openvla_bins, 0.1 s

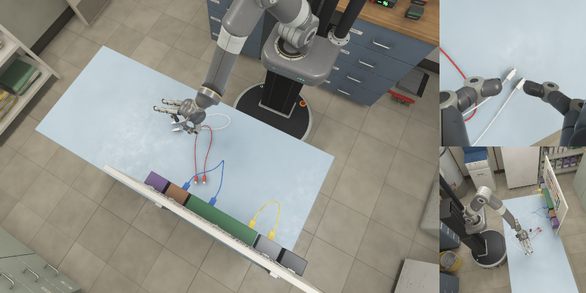R -176 -98 1132, -53 37 77, -73 -66 -19, 29, tips 0 -27 158, 30 125 157, 0 25 160, -30 122 159. Base. Camera 1162, -6 -31 -95

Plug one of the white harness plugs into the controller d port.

127 125 129 120 135 144 49 128 128 128 128 128 128 128 128 128 128 128 128 128 128 128
